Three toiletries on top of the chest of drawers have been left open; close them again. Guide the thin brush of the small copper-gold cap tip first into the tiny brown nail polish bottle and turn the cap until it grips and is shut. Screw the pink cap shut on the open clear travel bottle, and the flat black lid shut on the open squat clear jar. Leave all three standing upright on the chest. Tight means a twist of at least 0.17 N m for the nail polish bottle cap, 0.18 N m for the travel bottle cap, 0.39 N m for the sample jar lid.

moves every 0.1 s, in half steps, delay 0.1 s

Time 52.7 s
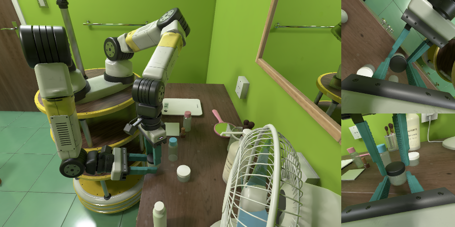C535 R487641364593529522523500403045e421535371 L485632364500600500444500583046e502535446

L500498502500520500500
L500498502500560500500
L500498502500588500500e514526502
L498498502500598500500e516532502
L498500502500600500500e514530502
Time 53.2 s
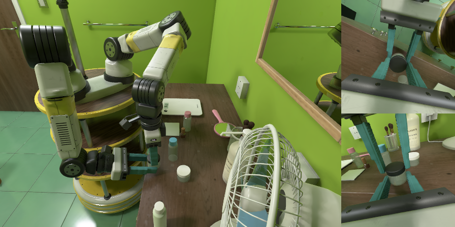C535 R487641364593529522523500403045e421535371 L485632364500600500490500600046e504538446

L498500502500600500500e512526500
L500498502500600500500e510524501
L500498502500600500500e510526499
L500498502500600500500e508524499
L498498502500598500500e508522499
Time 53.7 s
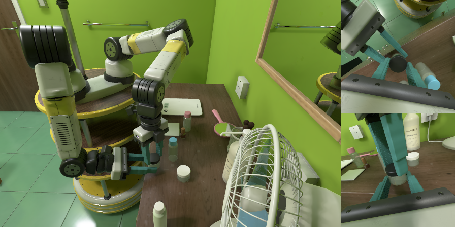C535 R487641364593529522523500403045e421535371 L485633364500600500576500565046e507544447

L498498502500600500500e506524497
L498498502500600500500e506522497
L500498502500600500500e504522498
L500498502500600500500e504522498
L500498502500600500500e503520496
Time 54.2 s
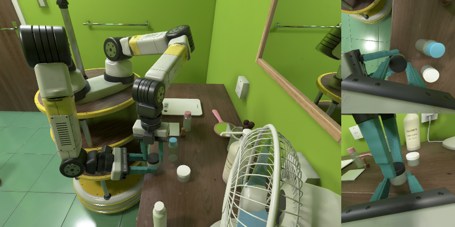C535 R487641364593529522523500403045e421535371 L485633364500600500597500474046e510549448

L498498502500600500500e501520496
L498498502500600500500e501518496
L498498502500600500500e501518496
L500498502500600500500e501518496
L500498502500600500500e501516496
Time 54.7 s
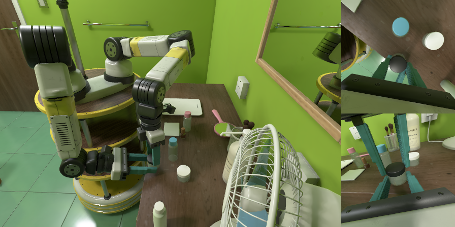C535 R486641364593529522523500403045e421535371 L485633364500600500534500406046e511554448

L500498502500600500500e501516496
L498498502500600500500e499516496
L498498502500600500500e499514496
L498498502500600500500e499514496
L498498502500600498500e499514496
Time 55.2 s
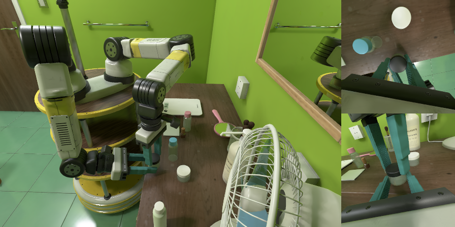C535 R487641364593529521522500402045e421535371 L485633364500600500443500418046e512557448

L498498502500602500500e500514498
L498498502500586500500e500512498
L500498502500546500500
hold
hold
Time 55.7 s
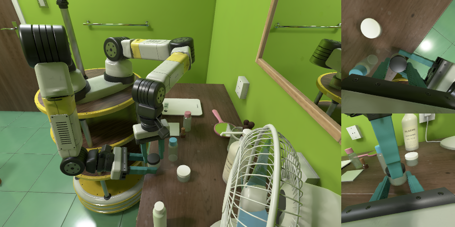C535 R487641364594529519520500402046e421535371 L485633364500600500405500468046e512560448

R499498504500494500522
hold
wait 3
L498498502500504500500
R496498501
R479492497
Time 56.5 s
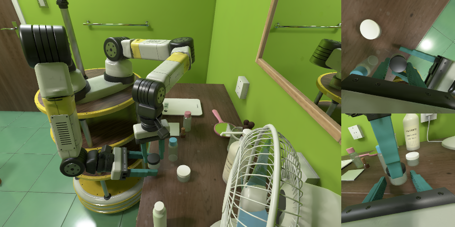C535 R487641364593529521522500402068e421535371 L485633364500600500404500471046e512560448

R457484493
R432476486
R415470483
R421474484e465484490 L498508502
R442480489 L500518502
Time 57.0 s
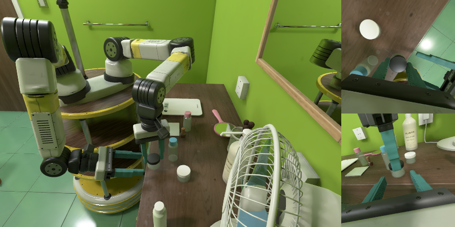C535 R472636361593529521522500402068e413531369 L485633364500600500404500471046e512560448

R469488496 L500522502
L498522502498500500521
R500498502 L498514502
L501504504
hold
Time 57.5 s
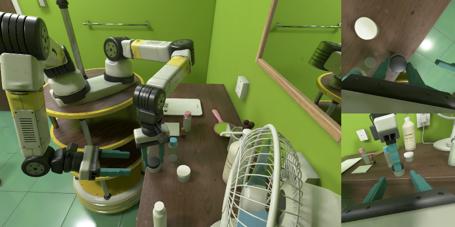C535 R464634359593529522523500403068e409529368 L485638364500600500404500471050e512562448

R498498502 L500496502
R482490498 L500484502
R463478493 L498470502
R448462490 L495446509494500497500e503476512
R440452489 L494424515487500494500e514460530
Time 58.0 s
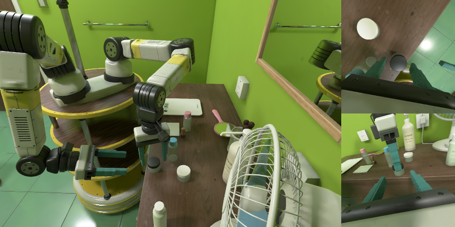C535 R460631358593529521522500403068e406527368 L485635364500600500404500471067e512560448

R446452491 L493416523474500489500e523448558
R459462493 L490418530464500486500e530446577
R477476497 L488422536460500485500e527450585
L486428536462500487500e520456578
L488446530475500491500e511470557
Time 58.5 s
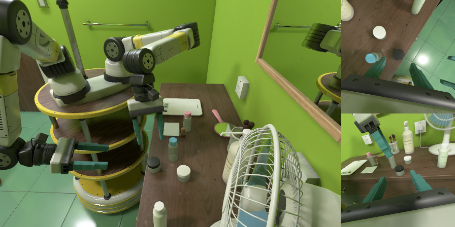C535 R448621356593529522523500403068e399519370 L483614371511596473404503471067e518546465

L491464521487500496500e506484531
L495482511494500499500
hold
hold
hold
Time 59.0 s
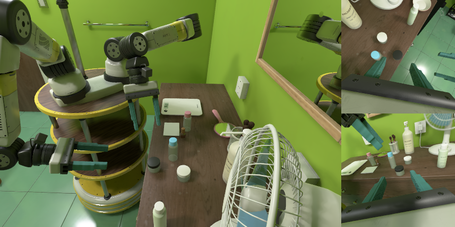C535 R448621355593529522523500403068e399519370 L481605375515590460405503470067e520541474

hold
hold
hold
hold
hold
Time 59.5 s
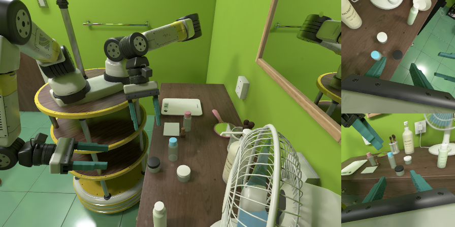C535 R448621356593529522523500403068e399519370 L481605375515591460405503470067e520541474

hold
hold
hold
hold
hold
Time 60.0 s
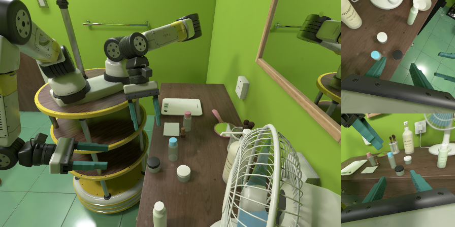C535 R448621356593529522523500403068e399519370 L481605375515591460405503470067e520541474

done
